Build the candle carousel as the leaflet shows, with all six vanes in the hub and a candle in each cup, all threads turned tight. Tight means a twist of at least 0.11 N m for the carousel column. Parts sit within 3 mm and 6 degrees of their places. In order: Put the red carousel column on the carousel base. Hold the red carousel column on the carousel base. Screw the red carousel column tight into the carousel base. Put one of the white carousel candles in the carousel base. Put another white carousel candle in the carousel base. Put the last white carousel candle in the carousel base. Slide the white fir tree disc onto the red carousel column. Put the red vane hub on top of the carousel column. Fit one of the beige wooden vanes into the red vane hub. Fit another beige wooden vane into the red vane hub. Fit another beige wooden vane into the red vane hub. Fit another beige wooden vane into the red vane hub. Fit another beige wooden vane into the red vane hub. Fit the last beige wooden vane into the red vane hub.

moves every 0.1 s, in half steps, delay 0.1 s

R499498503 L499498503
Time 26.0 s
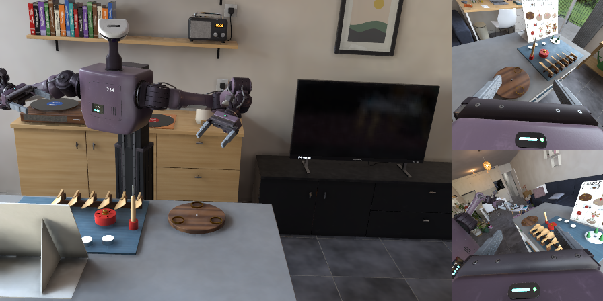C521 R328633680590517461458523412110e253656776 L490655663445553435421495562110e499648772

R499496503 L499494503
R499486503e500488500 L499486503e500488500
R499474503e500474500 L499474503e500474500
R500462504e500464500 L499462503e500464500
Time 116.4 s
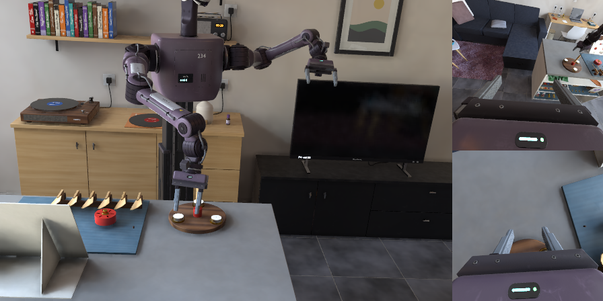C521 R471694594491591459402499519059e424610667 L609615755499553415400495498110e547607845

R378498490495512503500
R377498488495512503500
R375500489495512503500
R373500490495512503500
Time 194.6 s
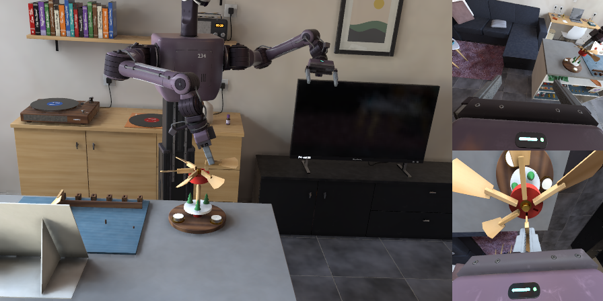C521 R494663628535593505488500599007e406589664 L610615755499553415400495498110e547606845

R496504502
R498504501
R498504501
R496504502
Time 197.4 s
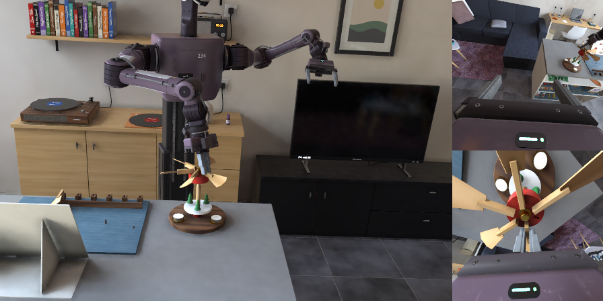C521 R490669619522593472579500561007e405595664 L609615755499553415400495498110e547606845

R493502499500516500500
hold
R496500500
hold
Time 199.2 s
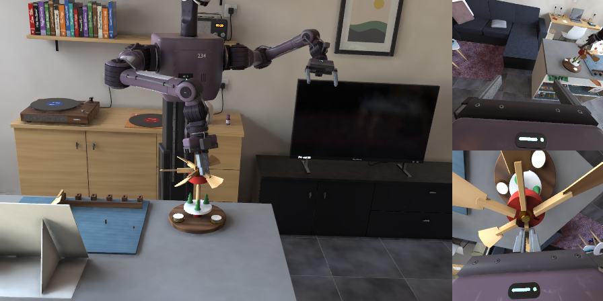C521 R489670618519593470584500555007e406596664 L609615755499553415400495498110e547606845

R496500502500500500519
hold
hold
hold
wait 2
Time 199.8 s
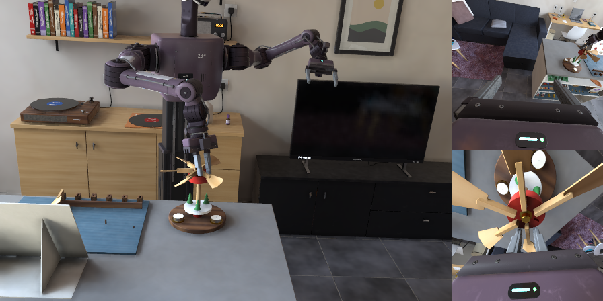C521 R488670618519593470584500555026e406596664 L609615755499553415400495498110e547606845

R499492503
R499472503
R493452503
R461452508500504500500
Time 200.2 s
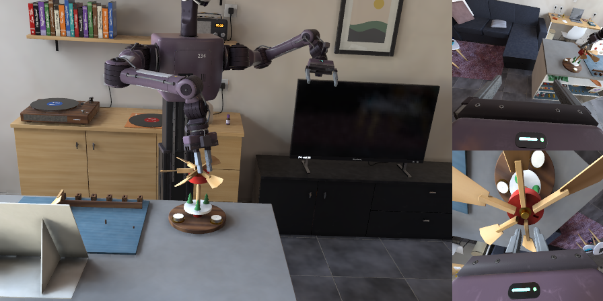C521 R489666618520593470583500555026e406595664 L609615755499553415400495498110e547606845

R429464514500508500500e442478508
R400478517499510498500e415470517 Le507502497
R382490523502512499500e405480524
R379496525502514499500e402496532
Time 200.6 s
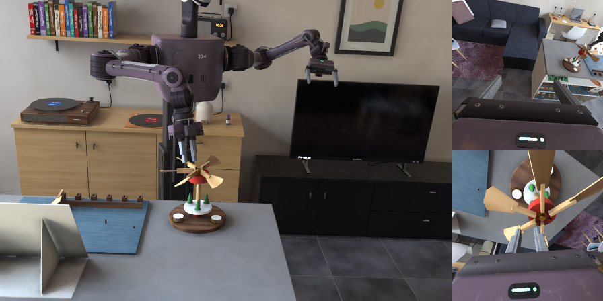C521 R472659621518593468587500550026e393590666 L610615755499553415400495498110e547607845

R379502525500514500500e406508539
R382498522500514500500e411508545
R381502524501514502500e412506556
R381504524501514502500
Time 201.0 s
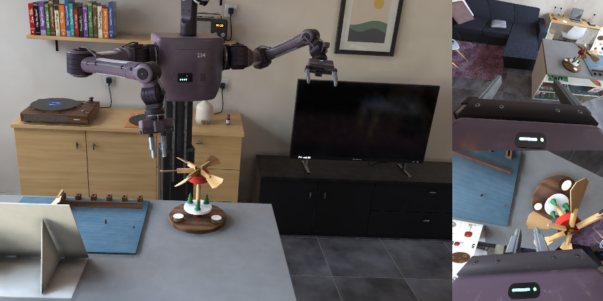C521 R445659627514593467592500540026e370590675 L609615755499553415400495498110e547606845

R381508524500514500500
R382514523500514500500
R382526523500514500500
R386536522500514500500
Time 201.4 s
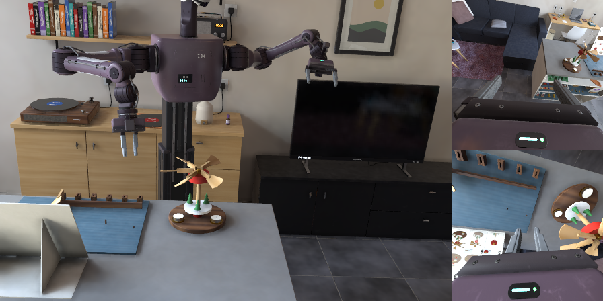C521 R419662632511593465596500530026e351593691 L609615755499553415400495498110e547607845

R391544522501514502500
R395552522501512502500
R397560521500512500500
R400564519500512500500
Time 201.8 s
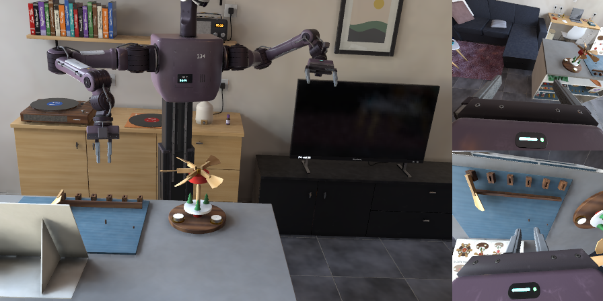C521 R395673636507593465598500520026e340596710 L609615755499553415400495498110e547607845

R401564521500512500500
R401564521500512500500
R401564521500512500500
R406562521500510500500
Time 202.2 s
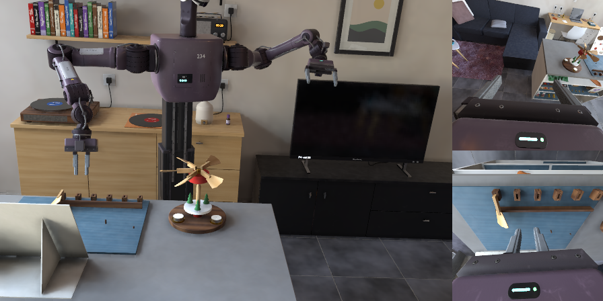C521 R373688640503594465599500511026e336596724 L609615755499553415400495498110e547607845

R414558519498510501500
R432544515497508499500
R452530512499506498500
R477514507
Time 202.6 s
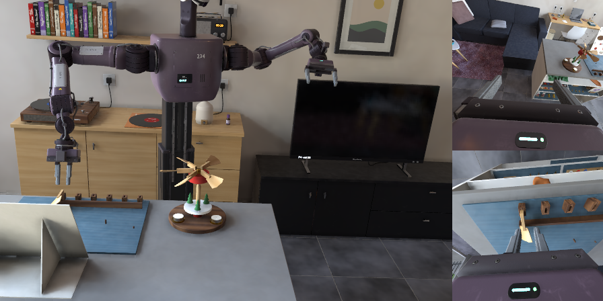C521 R356699644502593464600500504026e335594729 L609615755499553415400495498110e547607845

R495504503
hold
hold
hold
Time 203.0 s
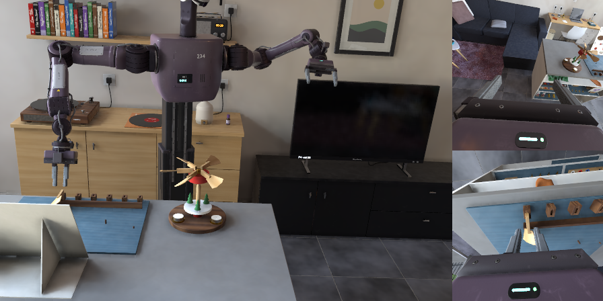C521 R354700644501593464600500503026e335594729 L609615755499553415400495498110e547607845

hold
hold
R503498501
hold
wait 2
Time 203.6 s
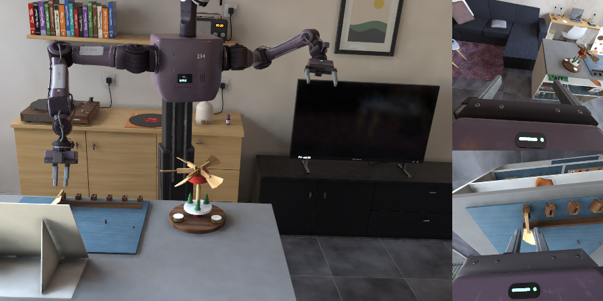C521 R355700644501593464600500503026e335594729 L609615755499553415400495498110e547607845

R501516502
R501532502
R499536503
R498532501
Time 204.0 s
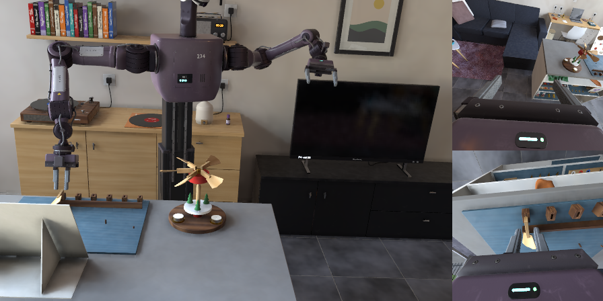C521 R355705644501593464600500503026e335594727 L609615755499553415400495498110e547607845

R498518501
R499504503
hold
hold
